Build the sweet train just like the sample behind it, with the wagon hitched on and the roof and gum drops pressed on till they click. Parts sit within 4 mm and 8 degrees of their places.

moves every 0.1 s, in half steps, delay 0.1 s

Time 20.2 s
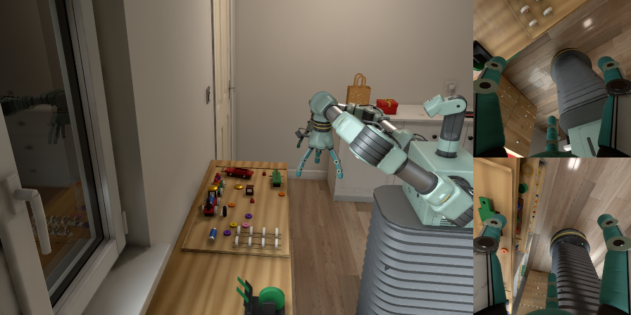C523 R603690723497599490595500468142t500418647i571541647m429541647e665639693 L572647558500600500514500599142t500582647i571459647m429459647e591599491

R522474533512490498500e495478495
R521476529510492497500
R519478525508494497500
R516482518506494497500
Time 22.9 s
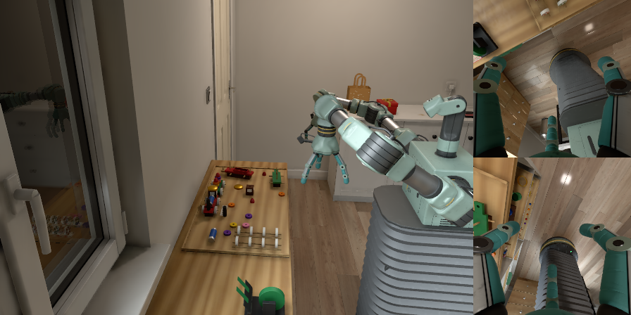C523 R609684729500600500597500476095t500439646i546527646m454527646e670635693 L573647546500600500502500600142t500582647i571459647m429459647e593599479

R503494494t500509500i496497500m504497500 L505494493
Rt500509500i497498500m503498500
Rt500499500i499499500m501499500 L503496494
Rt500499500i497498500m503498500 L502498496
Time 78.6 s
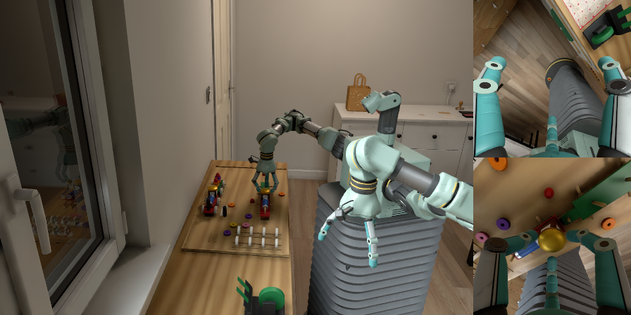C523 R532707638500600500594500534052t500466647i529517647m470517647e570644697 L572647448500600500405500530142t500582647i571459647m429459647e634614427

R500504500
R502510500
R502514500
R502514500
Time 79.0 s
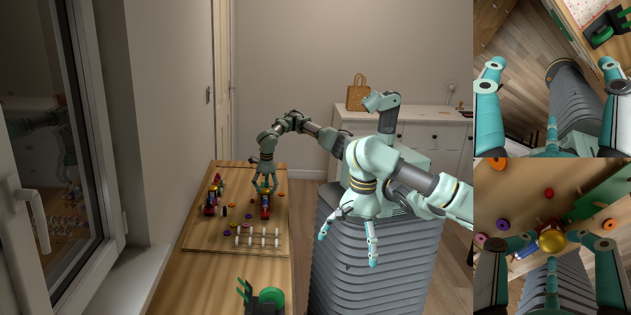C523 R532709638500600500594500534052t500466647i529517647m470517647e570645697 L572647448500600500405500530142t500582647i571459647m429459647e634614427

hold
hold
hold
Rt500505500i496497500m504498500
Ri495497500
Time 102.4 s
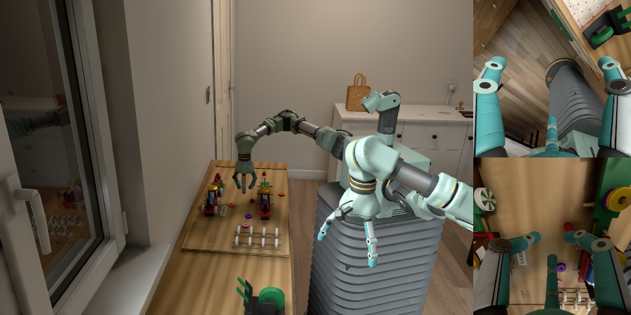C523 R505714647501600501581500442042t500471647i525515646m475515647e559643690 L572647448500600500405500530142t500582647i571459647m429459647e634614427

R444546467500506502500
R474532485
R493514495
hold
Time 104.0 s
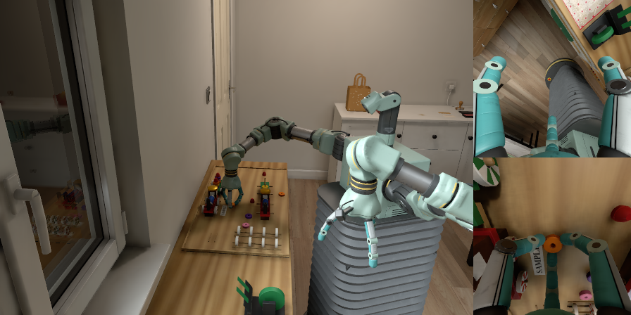C523 R492729640500600500579500438027t500479646i519511646m481511646e546648680 L572647448500600500405500530142t500582647i571459647m429459647e634614427

R513410510t500510496
R528394522500502500500e531456526
R549394544500504500500e555458545
R567406561e573470558
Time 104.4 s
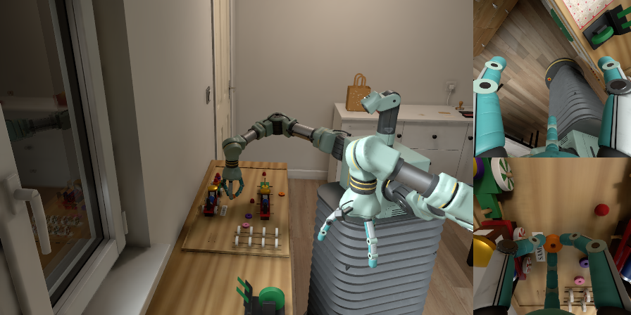C523 R494715641500600500579500438026t500480646i519511646m482511646e550642683 L572647448500600500405500530142t500582647i571459647m429459647e634614427

R565440559500504500500
R551474543
R527496524500502498500
R511500509
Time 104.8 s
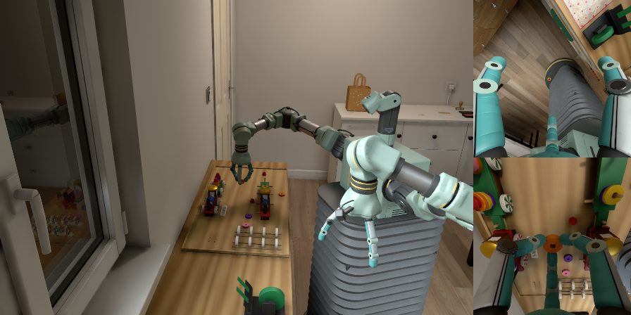C523 R504703651499600500577501436026t500480646i519511646m482511646e562639692 L573647448500600500405500530142t500582647i571459647m429459647e634615427

hold
hold
hold
B499500500
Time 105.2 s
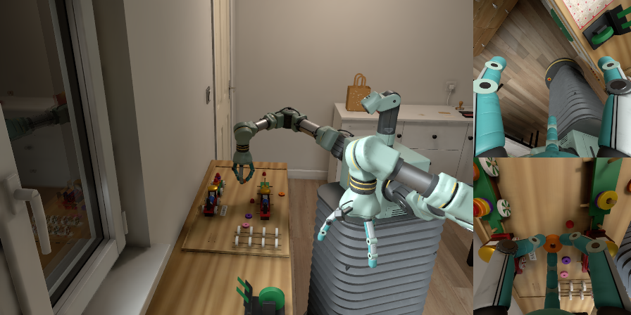C523 R505704652500600500577500436026t500480646i519511646m482511646e563640693 L572647448500600500405500530142t500582647i571459647m429459647e634615427

B491499500
B476497500
B460496500
B450495500
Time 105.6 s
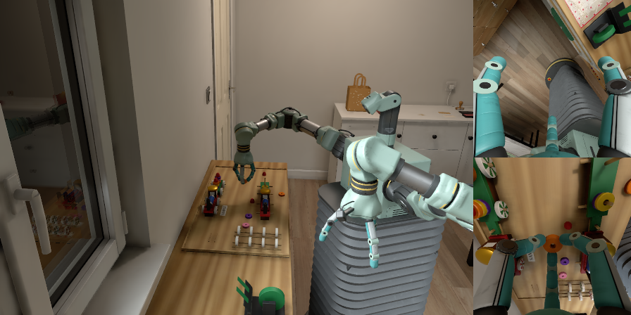C523 R510704654501600500577500436026t500480646i519511646m482511646e572640696 L576648449501600501405501530142t500582647i571459647m429459647e643615430

B448495500
B454495500
B466496500
B484498500
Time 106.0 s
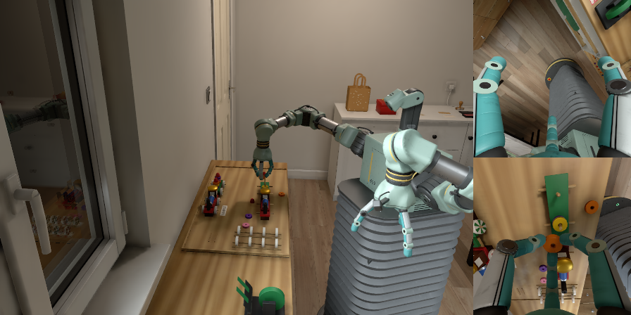C523 R531702662499600500577501436026t500480646i519511646m482511646e587640702 L598646457499600500405499530142t500582647i571459647m429459647e658615436

hold
hold
hold
hold
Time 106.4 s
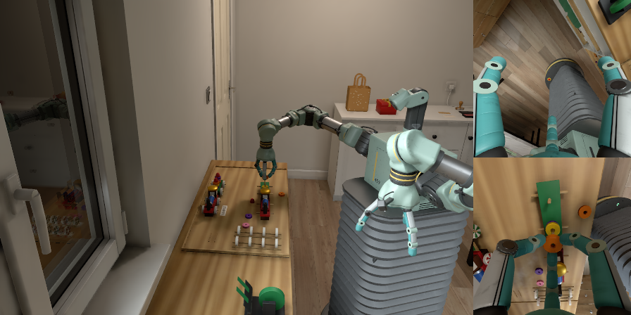C523 R532704662500600500577500436026t500480646i519511646m482511646e590640703 L599647458500600500405500530142t500582647i571459647m429459647e661614437

hold
hold
hold
hold
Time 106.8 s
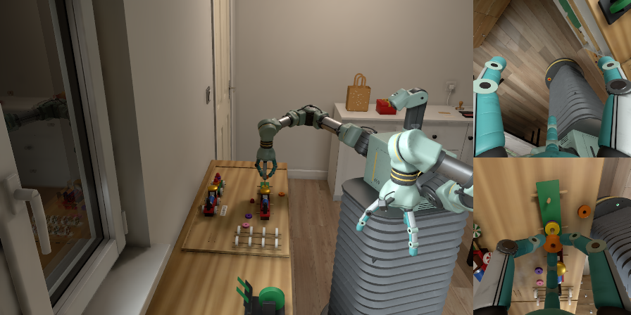C523 R533703662500600500577500436026t500480646i519511646m482511646e591640703 L600647458500600500405500530142t500582647i571459647m429459647e662615437

hold
hold
hold
R506514503
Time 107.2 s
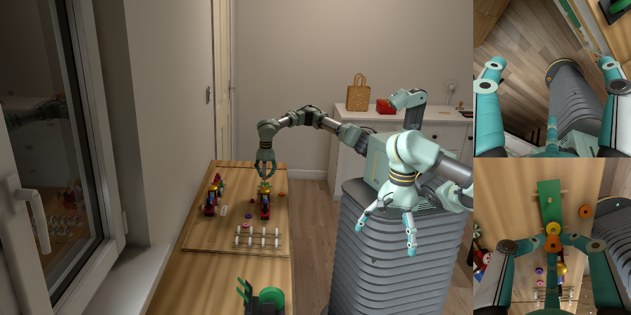C523 R533704662500600500577500436026t500480646i519511646m482511646e591640703 L599647458500600500405500530142t500582647i571459647m429459647e661615437

R505532505
R503540504
R504534502
R502530500
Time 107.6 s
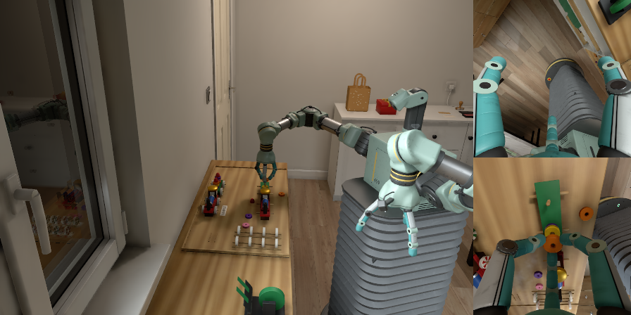C523 R533708663500600500577500436026t500480646i519511646m482511646e591641703 L600647458500600500405500530142t500582647i571459647m429459647e662615437

R502530500t500508497i491494496m510494496
R502522500t500503499i497498499m503498499
R502512500t500499500i501500500m499500500
Rt500498500i502501500m498501500 L502498500
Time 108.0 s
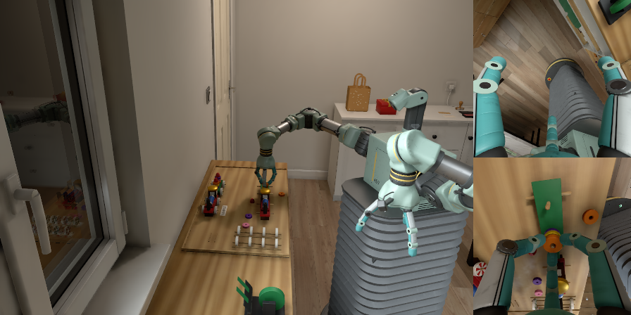C523 R533714663500600500577500436027t500480647i519511646m481511647e590643703 L600647458500600500405500530142t500582647i571459647m429459647e662615437

Rt500497500i503502500m498502500
Rt500496500i503502500m497502500
Rt500494500i504502500m496503500
Rt500495500m496502500
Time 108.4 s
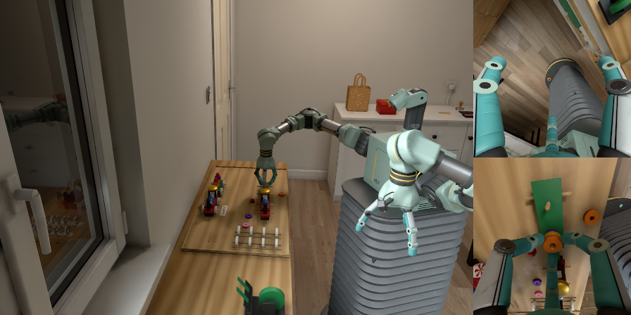C523 R533714663500600500577500436033t500476647i522513646m479512647e590643703 L600647458500600500405500530142t500582647i571459647m429459647e662615437

hold
R502486498
R500462498500498500500
R488446486500484500500t500501500i499499500m501499500
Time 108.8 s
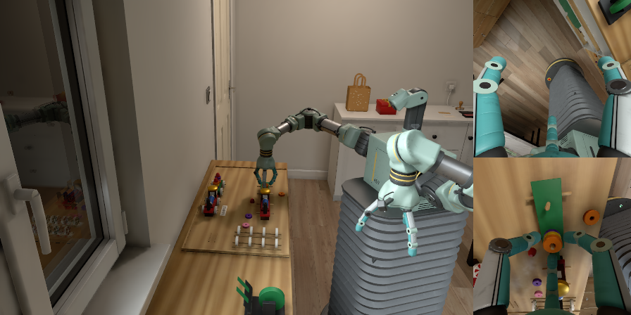C523 R533714663500600500577500436041t500471647i525514646m475514647e590643703 L599647458500600500405500530142t500582647i571459647m429459647e661615437

R464448465500460500500
R440466444500438500500t500502500
R426486432500426500500i499500500m502499500
R431512437500432500500t500503500i498499500m502499500
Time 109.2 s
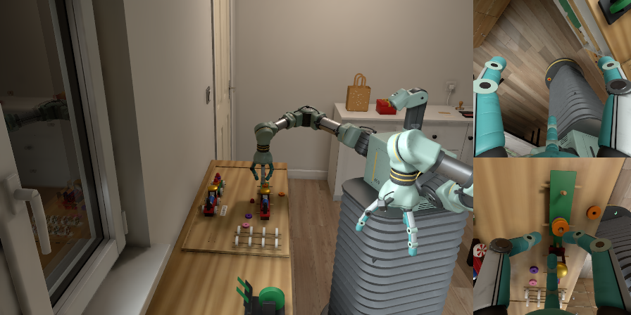C523 R528706658500600500588500453039t500473647i524513646m476514647e585639699 L600647458500600500405500530142t500582647i571459647m429459647e661615437

R453544456500450500500t500501500
R477566477500472502500t500502500m502499500e464522467
R493574493e478526481
R500558500i499500500e487526490
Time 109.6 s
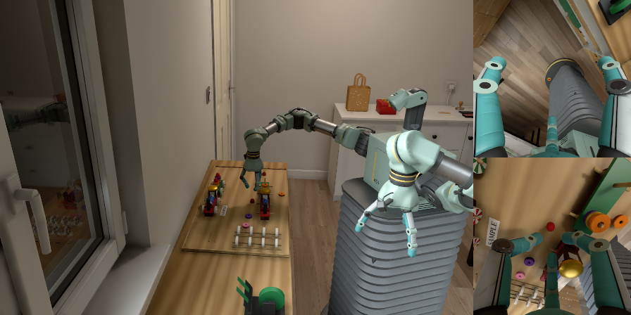C523 R518712649501600500599499485035t500475647i522513646m478513647e574640689 L599647458500600500405500530142t500582647i571459647m429459647e662615437

R502534502e491516493
Re495506495
R502500500500500500500
hold
